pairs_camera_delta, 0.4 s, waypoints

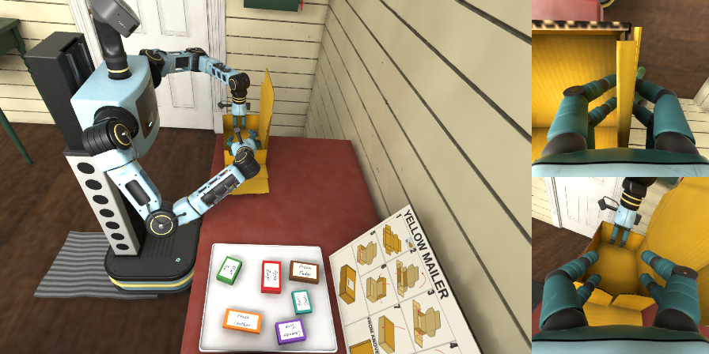R -88 -142 1122, -13 -48 87, 95 -31 -3, 55, tips 18 -36 131, 19 35 131, -19 37 131, -19 -37 131. L -125 -232 1370, -8 70 71, -13 -71 69, 3, tips 19 10 129, 19 -9 129, -19 -9 129, -19 10 129. Base. Camera 1594, 8 -72 -69

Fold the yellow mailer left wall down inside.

R: position x=+7 y=+32 z=-48 rotation rx=-12.1 ry=+14.3 rz=-33.4 grip=+10 thumb thumb_x=+0 thumb_y=-5 thumb_z=+0 index index_x=+0 index_y=+5 index_z=+0 middle middle_x=+0 middle_y=+3 middle_z=+0 ring ring_x=+0 ring_y=-3 ring_z=+0 | L: position x=+0 y=+1 z=+1 rotation rx=-0.1 ry=-0.1 rz=+0.1 grip=-3 thumb thumb_x=+0 thumb_y=-18 thumb_z=-9 index index_x=+0 index_y=+25 index_z=-15 middle middle_x=+0 middle_y=+26 middle_z=-15 ring ring_x=+0 ring_y=-28 ring_z=-16 | base forward=+0 left=+1 turn_left=+0.0
